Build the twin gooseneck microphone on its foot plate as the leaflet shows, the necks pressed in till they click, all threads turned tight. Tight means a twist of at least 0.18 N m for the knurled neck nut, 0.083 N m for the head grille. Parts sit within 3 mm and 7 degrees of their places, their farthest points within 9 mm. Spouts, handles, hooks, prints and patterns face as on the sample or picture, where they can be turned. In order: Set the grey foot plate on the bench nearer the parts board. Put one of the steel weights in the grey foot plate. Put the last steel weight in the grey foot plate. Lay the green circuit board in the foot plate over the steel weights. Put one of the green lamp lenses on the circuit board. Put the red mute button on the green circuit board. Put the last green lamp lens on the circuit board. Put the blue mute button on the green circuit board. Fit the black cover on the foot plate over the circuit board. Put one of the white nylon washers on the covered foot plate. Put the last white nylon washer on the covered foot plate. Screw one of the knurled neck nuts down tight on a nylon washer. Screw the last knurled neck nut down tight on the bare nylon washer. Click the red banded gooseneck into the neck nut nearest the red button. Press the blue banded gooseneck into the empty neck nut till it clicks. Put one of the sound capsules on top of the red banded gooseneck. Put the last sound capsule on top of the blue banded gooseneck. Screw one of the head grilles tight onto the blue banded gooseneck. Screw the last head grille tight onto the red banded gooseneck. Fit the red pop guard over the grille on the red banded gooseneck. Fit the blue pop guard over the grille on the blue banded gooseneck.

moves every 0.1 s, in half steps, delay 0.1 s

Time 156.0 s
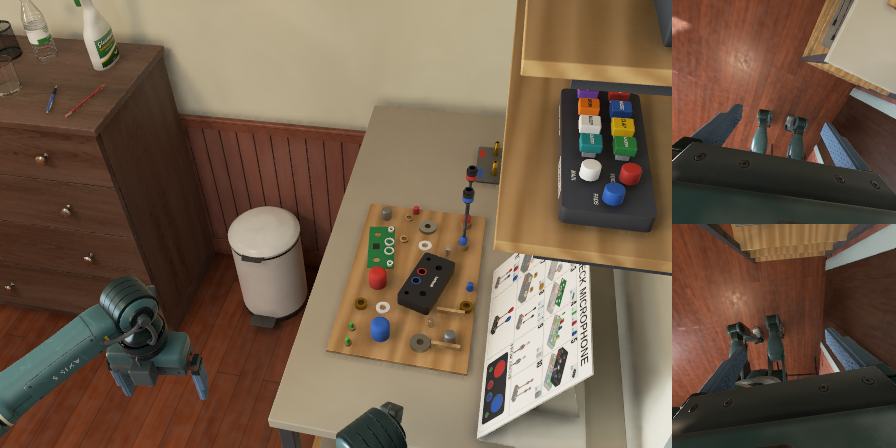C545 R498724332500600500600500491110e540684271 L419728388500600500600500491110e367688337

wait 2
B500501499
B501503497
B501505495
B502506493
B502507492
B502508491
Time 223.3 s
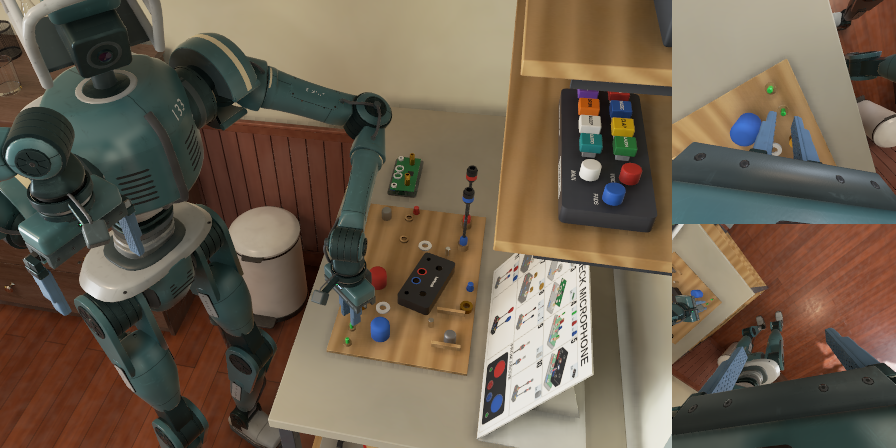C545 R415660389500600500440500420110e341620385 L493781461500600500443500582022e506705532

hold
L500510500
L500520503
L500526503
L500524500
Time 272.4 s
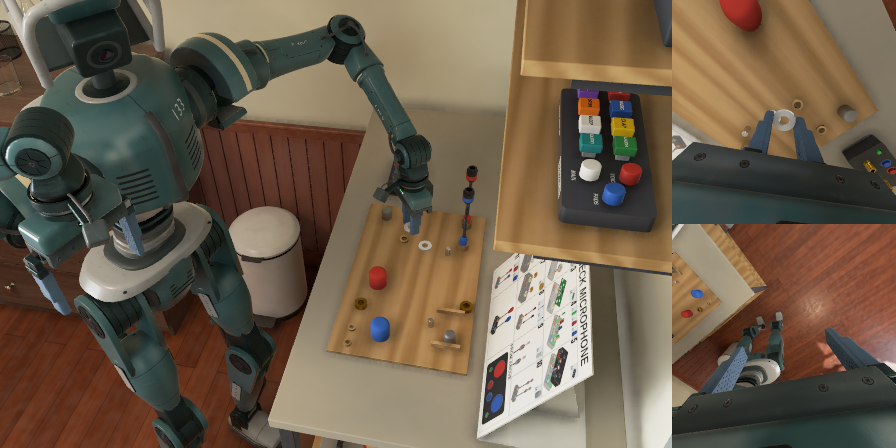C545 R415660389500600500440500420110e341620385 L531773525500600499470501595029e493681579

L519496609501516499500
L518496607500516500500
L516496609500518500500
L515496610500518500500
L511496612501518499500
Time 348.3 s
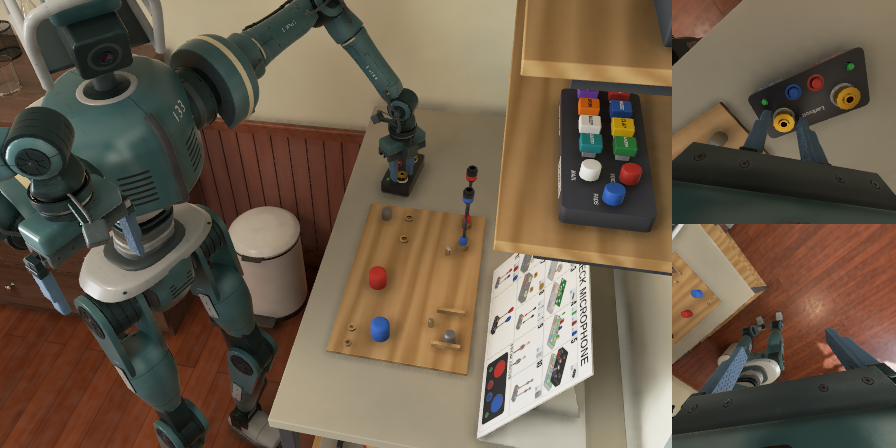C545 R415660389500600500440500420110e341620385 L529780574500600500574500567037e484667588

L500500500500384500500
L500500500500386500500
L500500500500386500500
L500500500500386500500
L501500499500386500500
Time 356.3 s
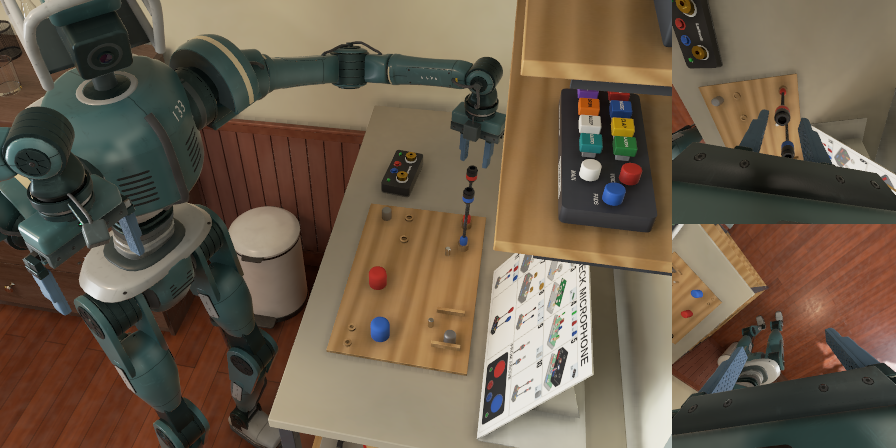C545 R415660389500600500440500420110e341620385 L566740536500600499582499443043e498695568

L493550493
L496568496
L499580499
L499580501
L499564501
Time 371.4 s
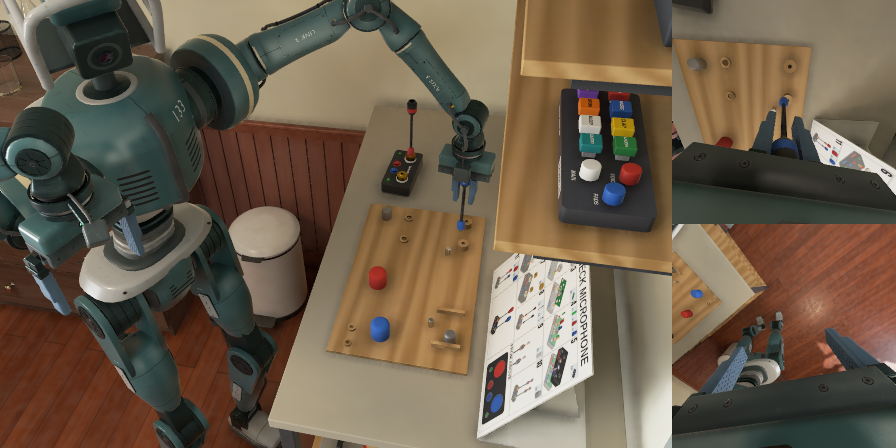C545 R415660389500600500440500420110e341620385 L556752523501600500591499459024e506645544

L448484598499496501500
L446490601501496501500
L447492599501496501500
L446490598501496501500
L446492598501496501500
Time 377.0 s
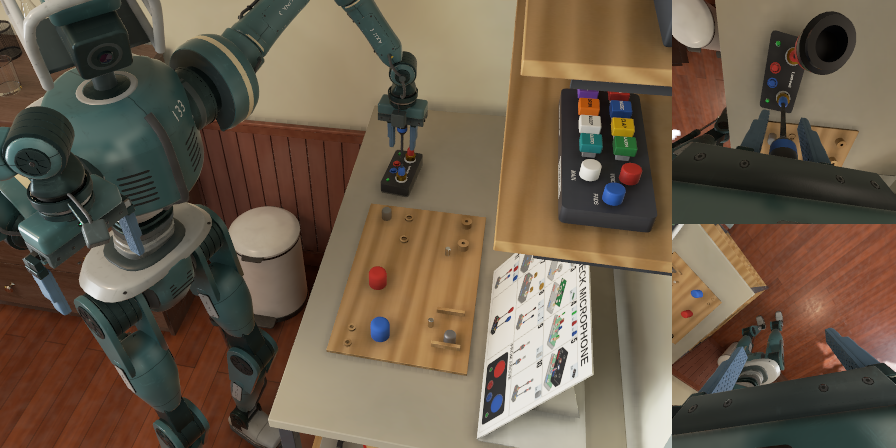C545 R415660389500600500440500420110e341620385 L529757574500600500594500465041e486640576

L500482500
L500458500
L500428500
L501408499
L503406494
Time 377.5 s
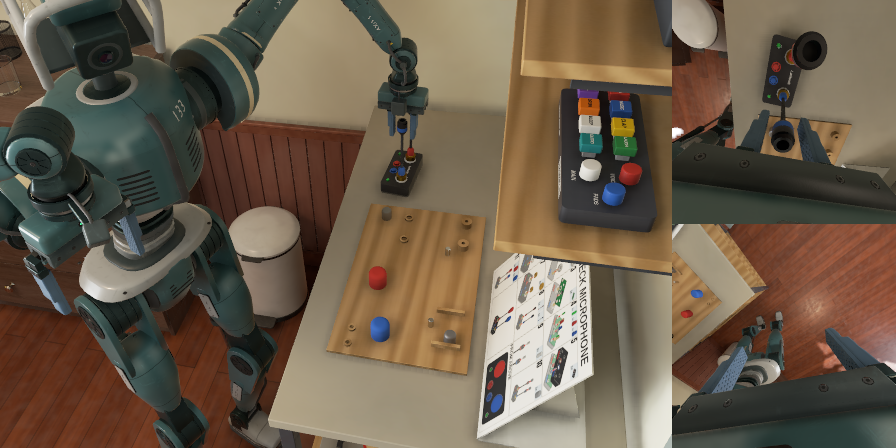C545 R415660389500600500440500420110e341620385 L529743574500600499594499465041e480631575

L503420491501500501500
L503452491e476478499
Le482506521
Le482522535
Le480528540
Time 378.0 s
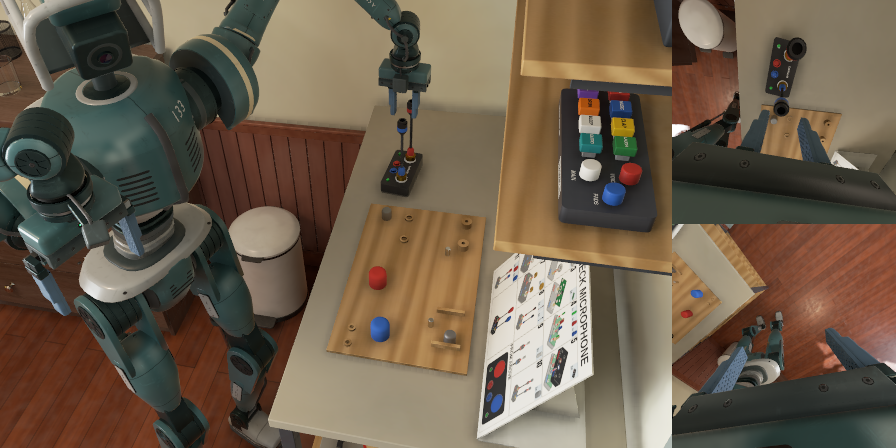C545 R415660389500600500440500420110e341620385 L529732573500600500594500465041e473627578

L500500500e480530537
Le480532537
Le480532534
L501502499500500500485e483534531
L506504480e495538525
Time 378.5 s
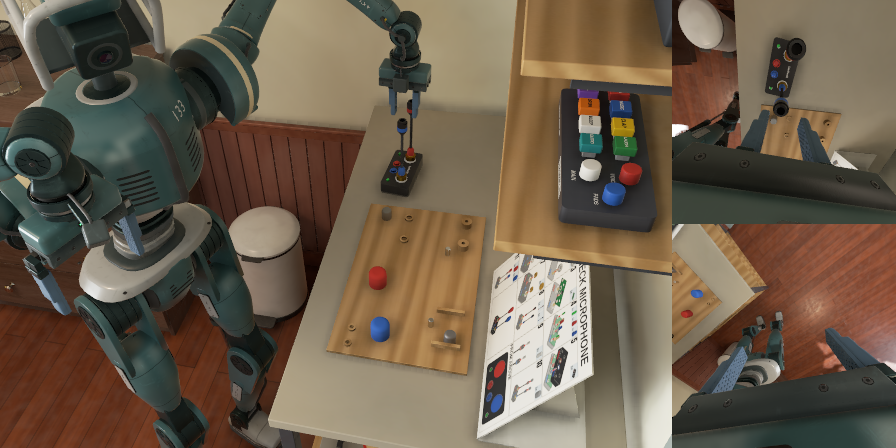C545 R415660389500600500440500420110e341620385 L529732573500600500594500465041e468636587

L514502455500502500500e513532513
L522520429
L526544416500504500500
L528562412
L529566414500504500500
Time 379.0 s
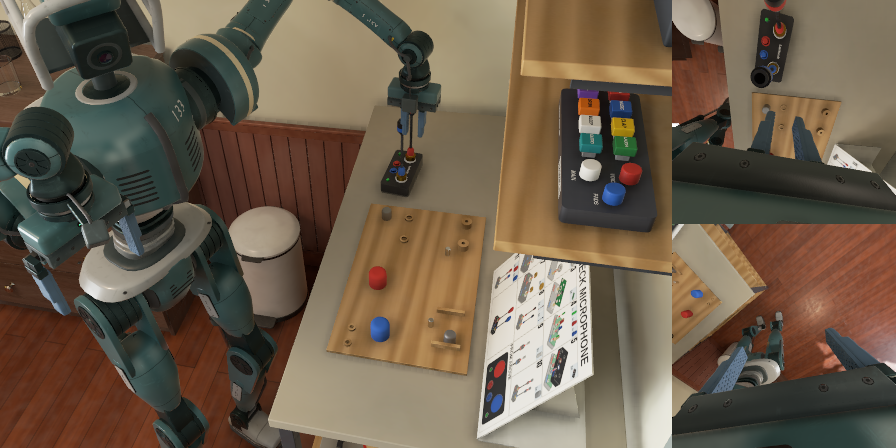C545 R415660389500600500440500420110e341620385 L535739555500600500593500463026e478648588

L529568414
L526570414497502500500
L528570415497504500500
L528570415
L528570412501504499500
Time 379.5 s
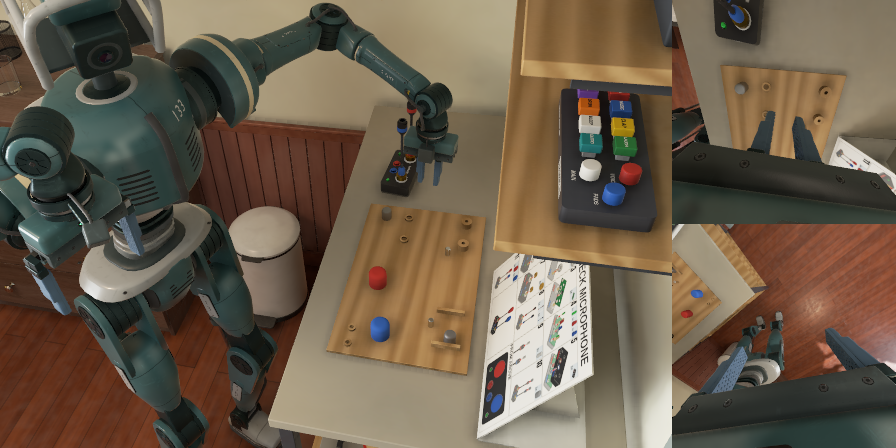C545 R415660389500600500440500420110e341620385 L542757533499600499592501461026e488689583

L526570411501504499500
L526572414
L523572422499504499500
L518564442
L511552466
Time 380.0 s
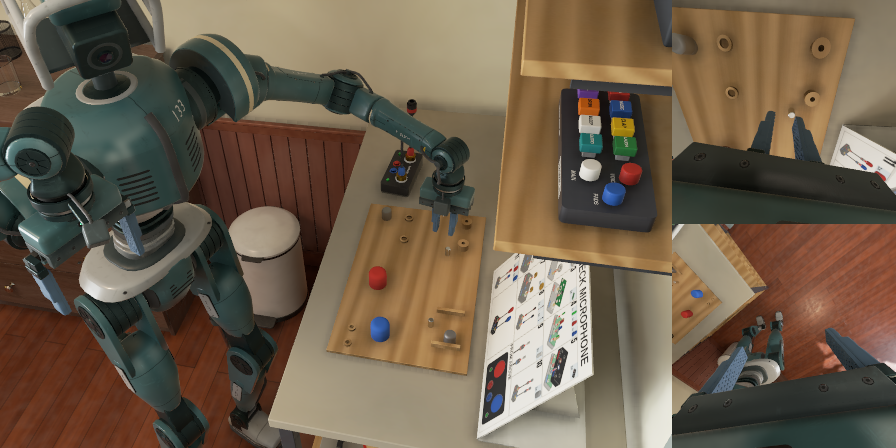C545 R415660389500600500440500420110e341620385 L549775512499600500591500458026e493711562

L504532484501502499500
hold
hold
hold
L504510504
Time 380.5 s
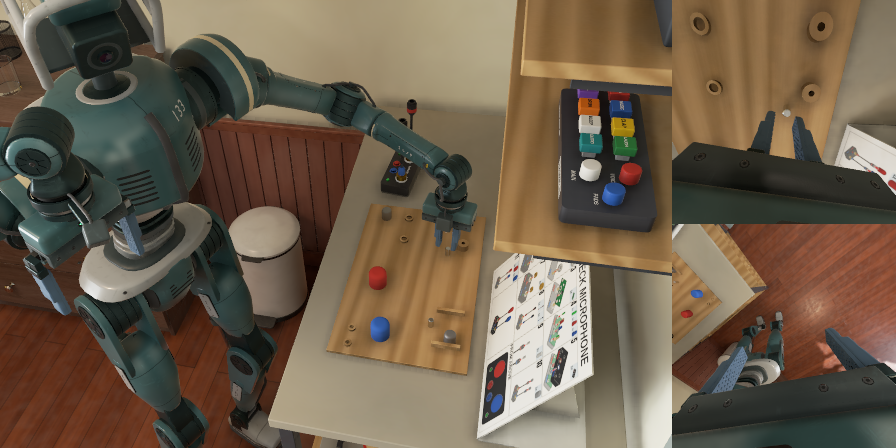C545 R415660389500600500440500420110e341620385 L549780510500600500590500457026e494713559

L507520507
L506526506
L503526503
hold
L500506500
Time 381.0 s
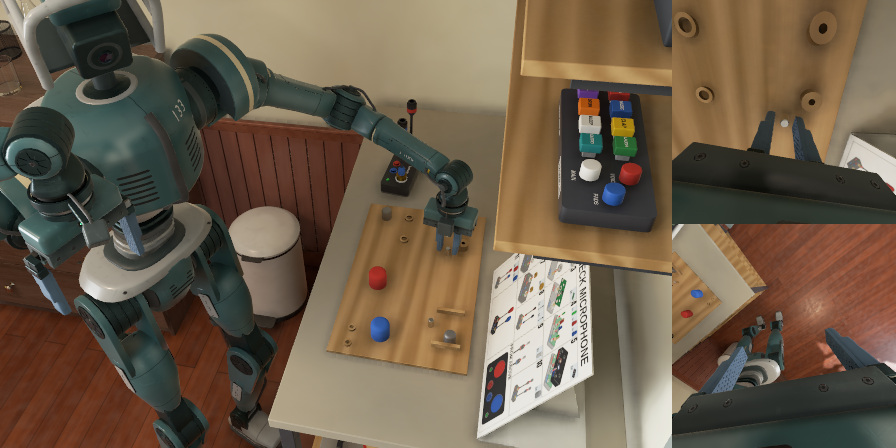C545 R415660389500600500440500420110e341620385 L550785511500600500590500457026e493715558

hold
L500500500500500500474
hold
hold
L500500500
hold
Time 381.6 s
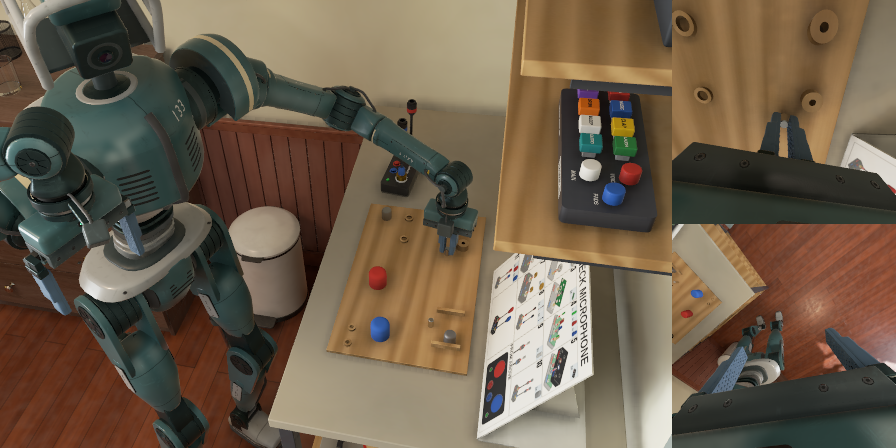C545 R415660389500600500440500420110e341620385 L550785511500600500590500457011e493715558

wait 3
L499482504
L499460513500498500500
L495440537
L489432565
L485432586499498501500
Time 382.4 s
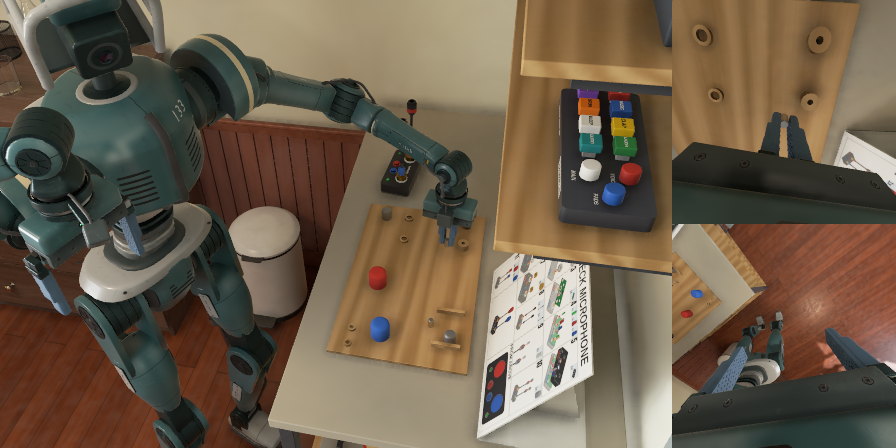C545 R415660389500600500440500420110e341620385 L549776517500600500591500458011e492708567

L484436593499496501500
L484438596
L482438598500498500500
L482438598
L484438596501498501500
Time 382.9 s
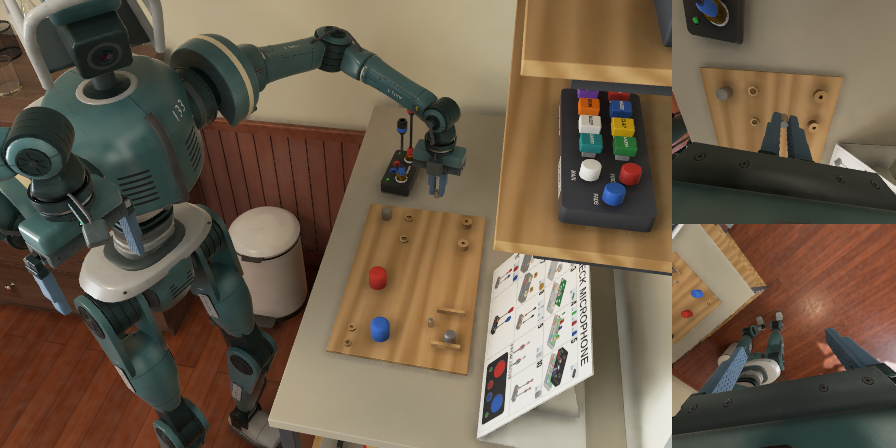C545 R415660389500600500440500420110e341620385 L545759542500600499592499460011e486679586

L485436595
L485436598500496500500e473368496
L484436599
L484438599500496500500
L484438599
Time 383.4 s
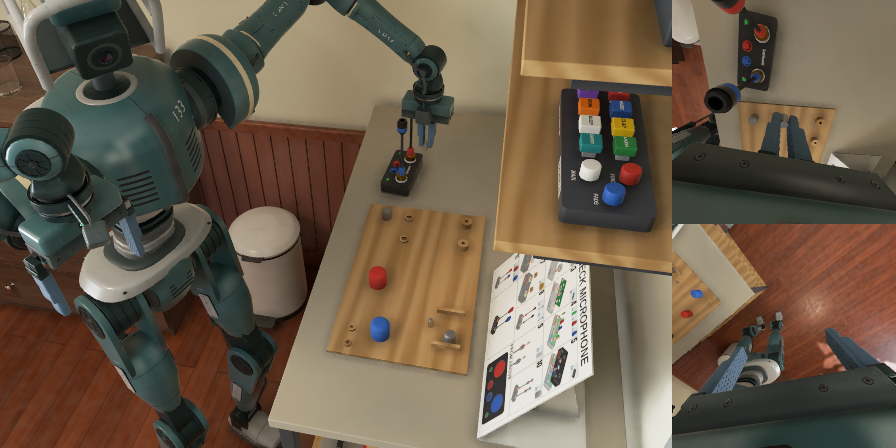C545 R415660389500600500440500420110e341620385 L541743567500600499592499462011e479646586

L484440596501498501500
L484446593501498501500
L486456585
L489480562501498501500
L493504538
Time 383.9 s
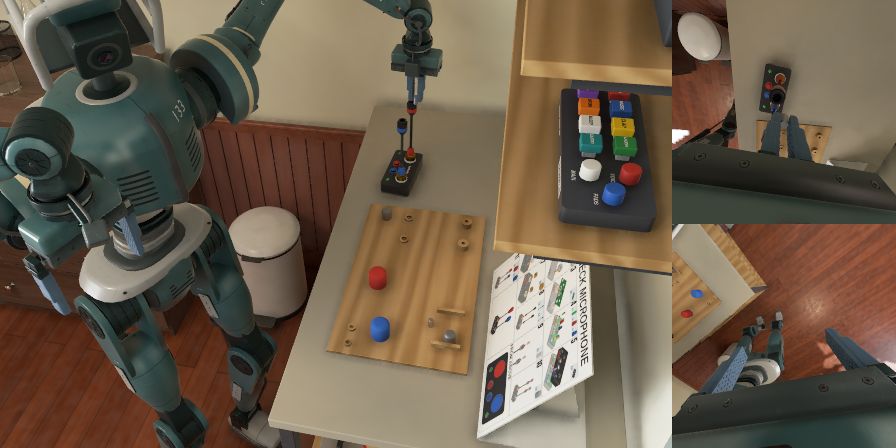C545 R415660389500600500440500420110e341620385 L537729591500600500593500464011e470640589

L497512517
hold
hold
L500500500
hold
L497502497
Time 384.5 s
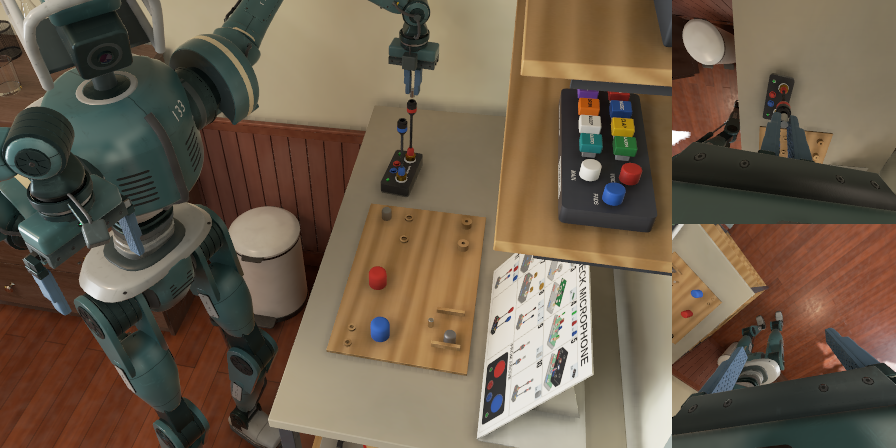C545 R415660389500600500440500420110e341620385 L536731594500600500593500464011e471641589

L496506493
L497508494
L499510499
L500510500
L500510500
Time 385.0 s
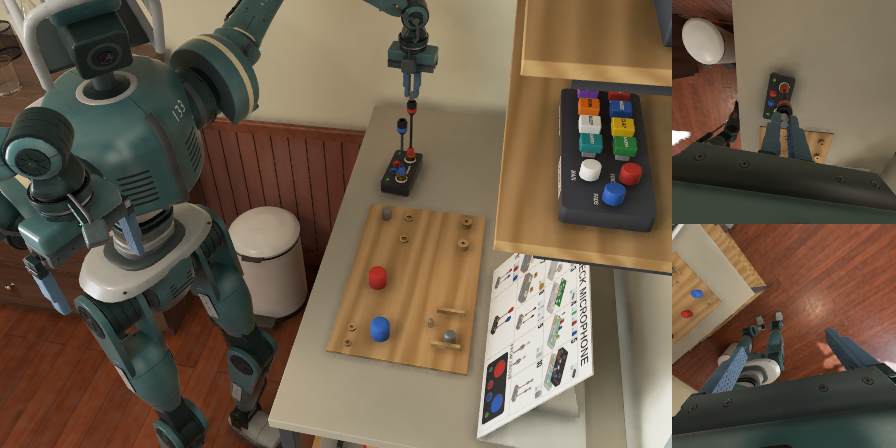C545 R415660389500600500440500420110e341620385 L536733593500600500593500464011e471641589

L500510500
L499512501
L499512501
L500514500
L500514500
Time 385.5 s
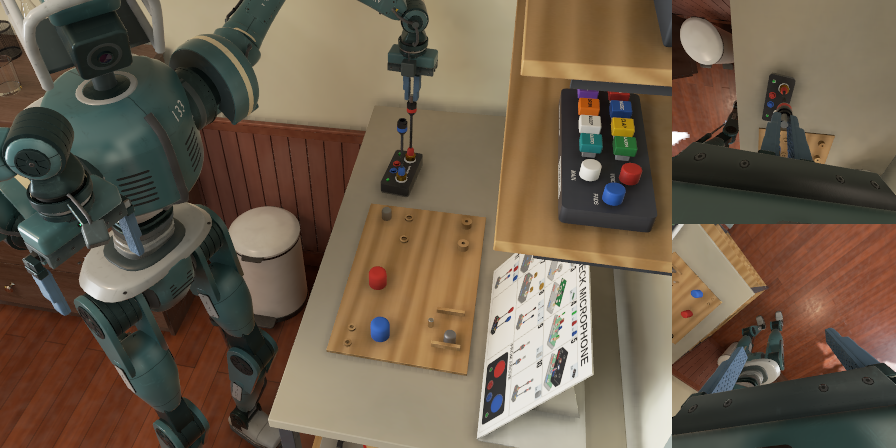C545 R415660389500600500440500420110e341620385 L536735594500600500593500464011e471642589

L499516499
L499518499
L499518499
L500500500500500500500
hold
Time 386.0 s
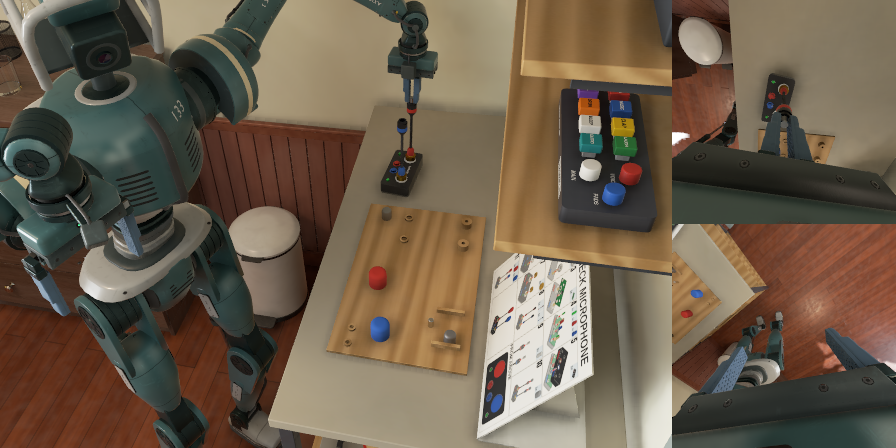C545 R414660389500600500440500420110e341620385 L536736594500600500594500465011e472643589

hold
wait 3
L499504499499500501500
L499506499
L499510499
L499512499
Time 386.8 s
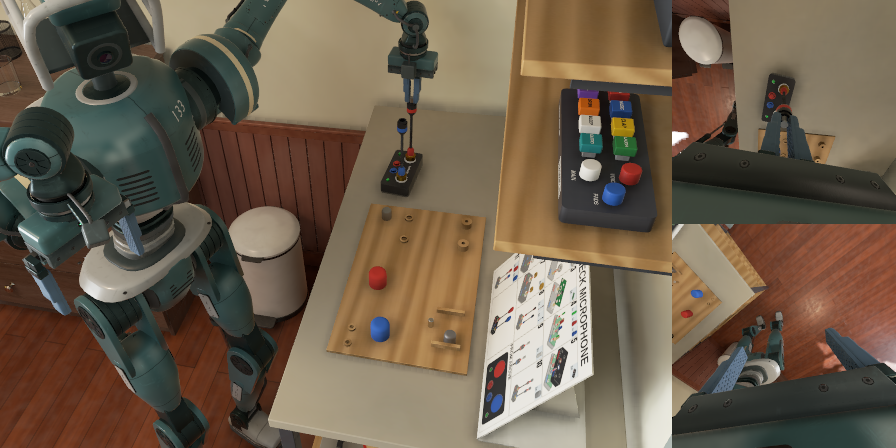C545 R414660389500600500440500420110e341620385 L536736594500600500594500465011e472643589

hold
hold
L499508499
L499506499500500500515
L499504499
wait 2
L499500501
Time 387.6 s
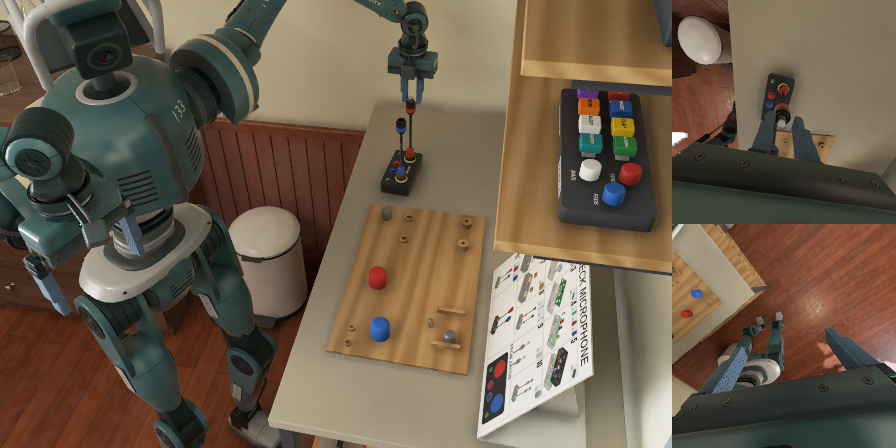C545 R415660389500600500440500420110e341620385 L536736593500600500594500465026e472643589

L501486496
L506474483
L512480456
L521496431500502500500
L526516411
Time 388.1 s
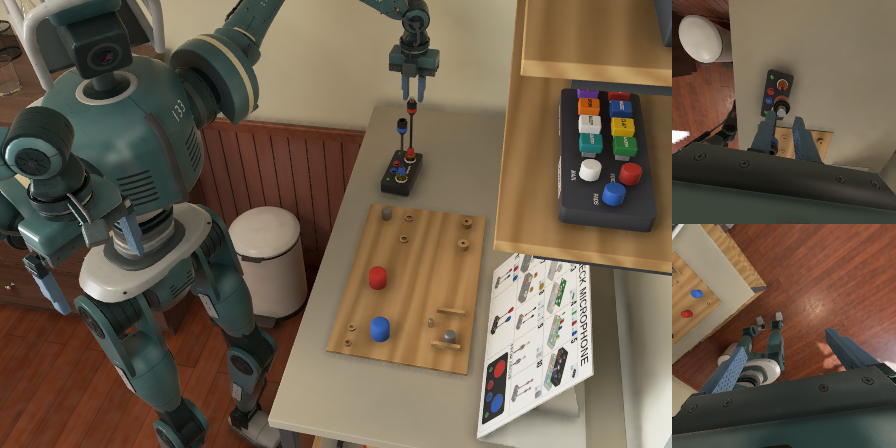C545 R415660389500600500440500420110e341620385 L537733587500600500593500464026e473641588

L528528401
L525534395499502501500
L520536394
L516536395
L512536397499502499500
